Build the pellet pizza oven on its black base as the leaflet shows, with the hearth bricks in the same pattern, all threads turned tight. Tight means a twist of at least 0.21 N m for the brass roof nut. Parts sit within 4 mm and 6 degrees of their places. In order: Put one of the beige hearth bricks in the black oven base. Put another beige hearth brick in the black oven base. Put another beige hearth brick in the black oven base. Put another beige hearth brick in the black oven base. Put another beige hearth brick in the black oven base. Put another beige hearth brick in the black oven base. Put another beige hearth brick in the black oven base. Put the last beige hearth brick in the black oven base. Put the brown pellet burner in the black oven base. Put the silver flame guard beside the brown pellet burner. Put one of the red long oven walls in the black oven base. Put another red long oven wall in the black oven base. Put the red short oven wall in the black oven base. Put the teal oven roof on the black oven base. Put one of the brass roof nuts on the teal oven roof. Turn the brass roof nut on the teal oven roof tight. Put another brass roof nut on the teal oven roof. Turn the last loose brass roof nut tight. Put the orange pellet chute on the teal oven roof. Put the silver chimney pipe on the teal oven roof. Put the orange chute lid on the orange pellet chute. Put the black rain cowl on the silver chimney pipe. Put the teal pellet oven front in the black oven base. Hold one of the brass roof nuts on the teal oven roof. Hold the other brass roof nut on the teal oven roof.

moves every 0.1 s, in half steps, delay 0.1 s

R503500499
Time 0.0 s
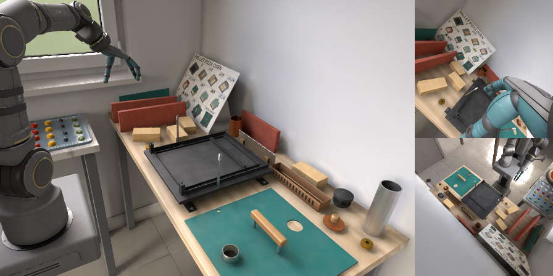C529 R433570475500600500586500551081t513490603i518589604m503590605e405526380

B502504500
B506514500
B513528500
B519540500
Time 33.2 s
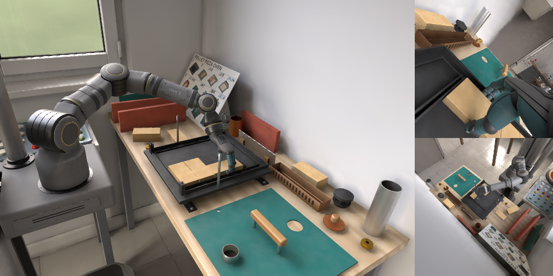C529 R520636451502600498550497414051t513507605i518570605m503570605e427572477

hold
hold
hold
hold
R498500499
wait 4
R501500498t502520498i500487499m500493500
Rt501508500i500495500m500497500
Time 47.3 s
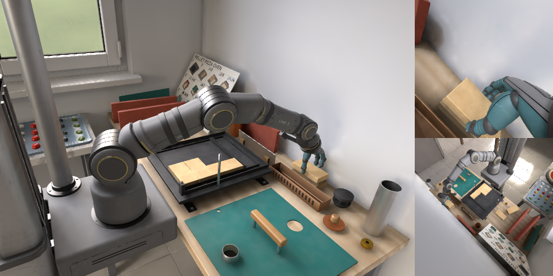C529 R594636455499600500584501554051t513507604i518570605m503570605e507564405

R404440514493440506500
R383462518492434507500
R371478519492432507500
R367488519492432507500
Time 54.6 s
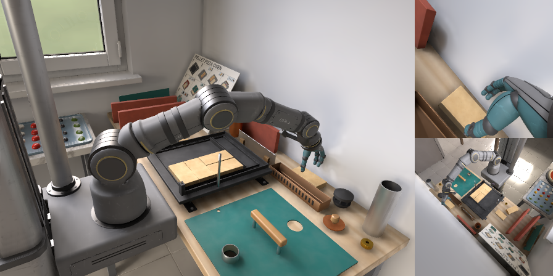C529 R594637455499600500584501555060t512503604i518575605m504575605e507564406

hold
Rm499502500
hold
R502504501m499503500
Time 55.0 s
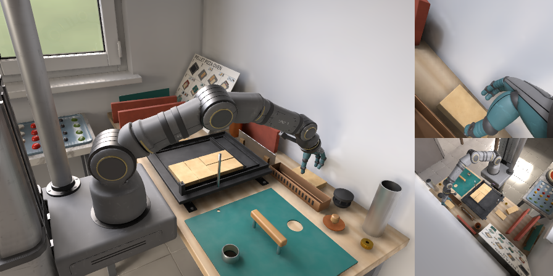C529 R594637455500600500585499553060t512503604i518575605m504575605e507564406

R503514499
R503526499
R503536499m499503499
R500538500499500502500
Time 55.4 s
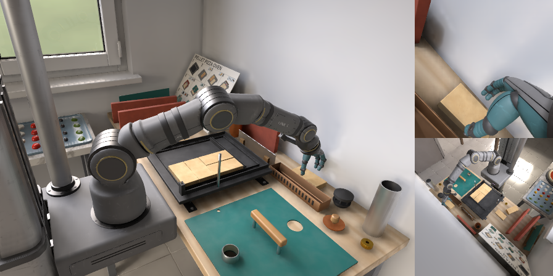C529 R595640454501600501585499553060t512503604i518575605m503575606e508566406

R500536500
R501532503t500503500i500498500m500498500
R501522503t500506500i500495500m500495500
hold
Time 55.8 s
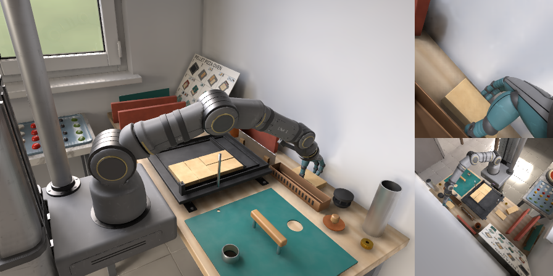C529 R595645454501600501585499553058t512504604i518574605m503574605e509568406

R500506500499500502500t500501500i500495500m500495500
Rt500501500i500499500m501500500
Rt501511500i500495500m501497500
Rt501520498i499489499m500495499
Rt502526497i499485499m500492499
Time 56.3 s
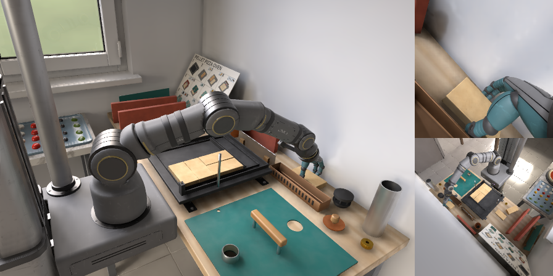C529 R595646454500600500585500553053t512506604i518571605m504571605e509569406

hold
Rt502525496i500484498m500490498
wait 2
R500480500
R497456501
R492430503
R480414506501500498500
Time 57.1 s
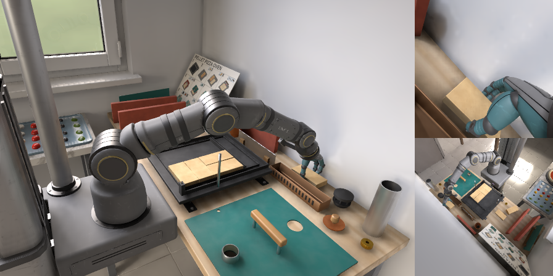C529 R594641455500600500585500553051t513507604i518570605m503571605e508566406

R451410515502502496500
R422418527502502496500
R394438536502502496500
R378460542502500496500
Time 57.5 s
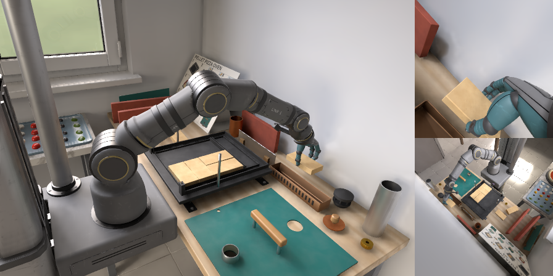C529 R587630457502600501585498552051t513507604i518570605m503571605e503556406

R370478545502500496500
R368490546502502496500
R366494545503502497500
R366496545503502497500
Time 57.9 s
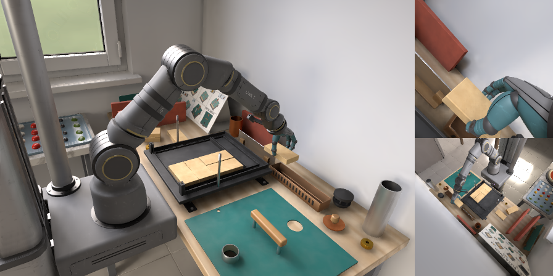C529 R567626465504600502585495552051t513507604i518570605m503571605e489542410

R368496546503500497500
R368498546502500496500
R368498546502500496500
R367498548502502496500
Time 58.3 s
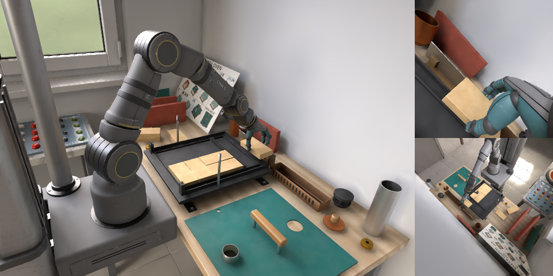C529 R543626473507600503586492551051t513507604i518570605m503571605e469534418

R367498548502502495500
R367498548
R370498545504500495500
R377500544504500495500
